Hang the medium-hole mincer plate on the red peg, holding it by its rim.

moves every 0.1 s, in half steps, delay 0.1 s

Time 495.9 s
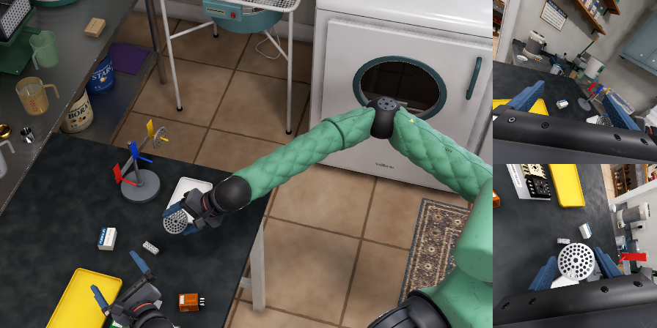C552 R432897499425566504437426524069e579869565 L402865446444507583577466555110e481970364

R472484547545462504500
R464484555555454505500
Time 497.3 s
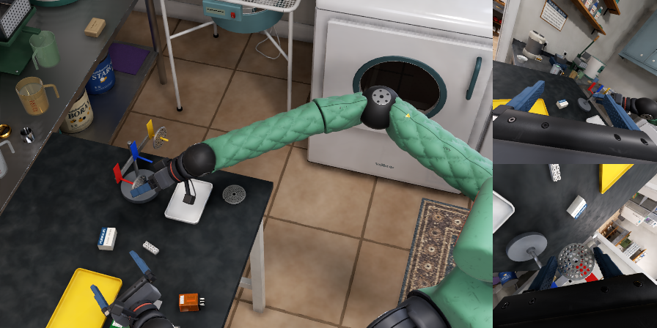C552 R407893525419559502461450423069e574851558 L402865446444507583577466555110e481970364

R504496500
R502496500
R500496502
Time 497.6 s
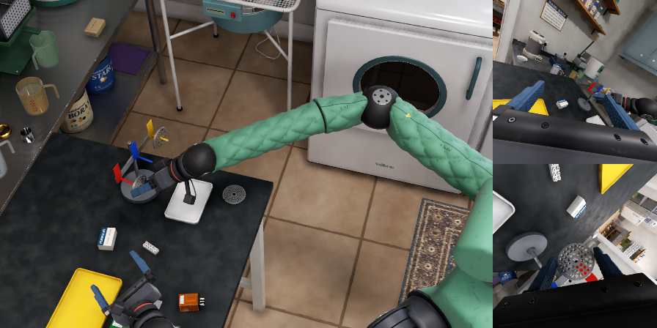C552 R407893525419559502461450423069e574852558 L402865446444507583577466555110e481970364

R496496502
R494496504
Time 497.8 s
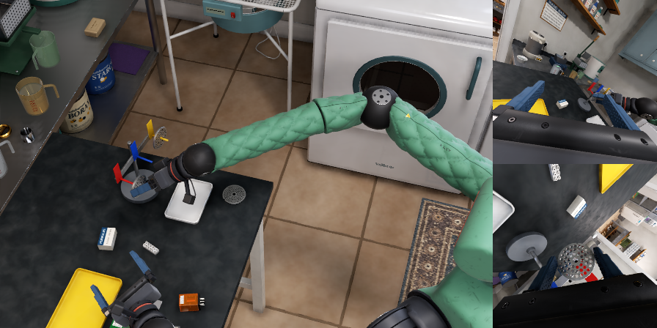C552 R406893525419559502461450423069e573852558 L402865446444507583577466555110e481970364

R494496504
R494496504
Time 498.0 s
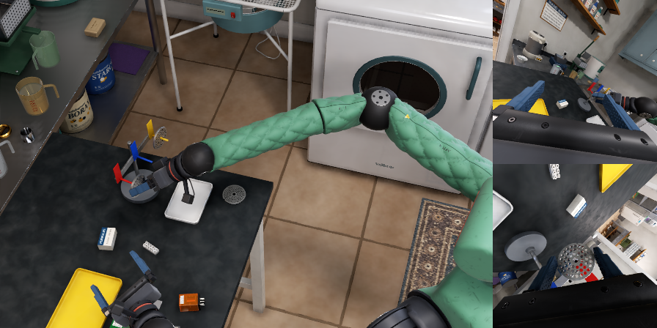C552 R405893526419559502461450423069e573852557 L402865446444507583577466555110e481970364

R492496503
R492496503
